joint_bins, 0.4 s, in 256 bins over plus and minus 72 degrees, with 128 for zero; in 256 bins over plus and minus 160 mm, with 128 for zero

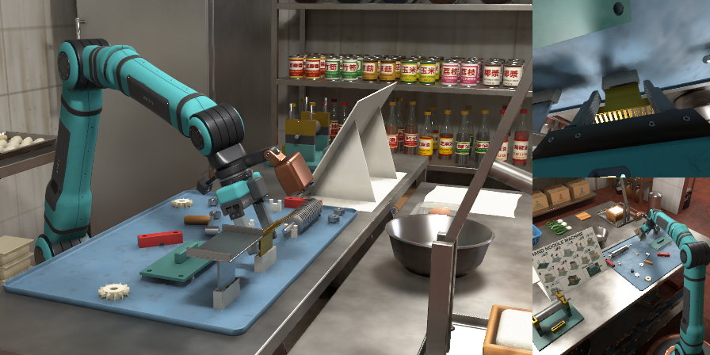R joints 25 18 86 14 56 -34, 850 -315 54, 40 3 -91, -7 100 1, 76. Base. Camera 1422 -1436 495, -43 87 -25, 89 45 0

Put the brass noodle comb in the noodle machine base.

128 128 128 128 127 128 83 128 128 128
